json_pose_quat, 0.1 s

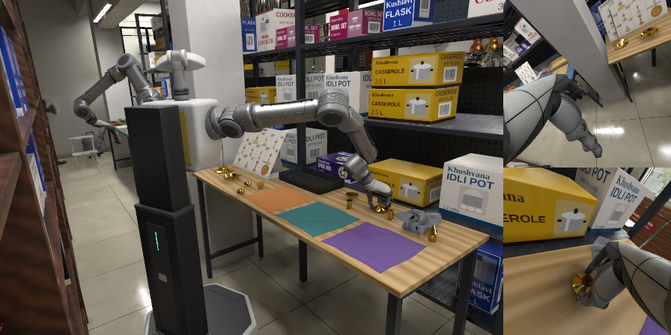R 434 -723 21, 21 6 -97, 27 -96 0, 26, tips 14 21 134, 17 79 135, 7 48 71, -11 45 63. L 99 651 270, 0 0 -100, -100 0 0, 104, tips 9 10 133, 25 -112 135, 7 -113 135, -11 -113 131. Base. Camera -914 -986 597, 79 54 -28, 55 -83 -6
{"right": {"position": [0.434, -0.723, 0.021], "rotation": [0.015, -0.984, -0.137, -0.111], "gripper": 0.026, "thumb": [0.014, 0.021, 0.134], "index": [0.017, 0.079, 0.135], "middle": [0.007, 0.048, 0.071], "ring": [-0.011, 0.045, 0.063]}, "left": {"position": [0.099, 0.651, 0.270], "rotation": [0.001, 0.707, -0.707, 0.000], "gripper": 0.104, "thumb": [0.009, 0.010, 0.133], "index": [0.025, -0.112, 0.135], "middle": [0.007, -0.113, 0.135], "ring": [-0.011, -0.113, 0.131]}, "base": [0.000, 0.000, 0.000]}

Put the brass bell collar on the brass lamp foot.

{"right": {"position": [0.448, -0.728, 0.019], "rotation": [0.012, -0.987, -0.107, -0.118], "gripper": 0.011, "thumb": [0.013, 0.028, 0.133], "index": [0.017, 0.076, 0.134], "ring": [-0.011, 0.045, 0.064]}, "left": {"position": [0.100, 0.651, 0.270]}}
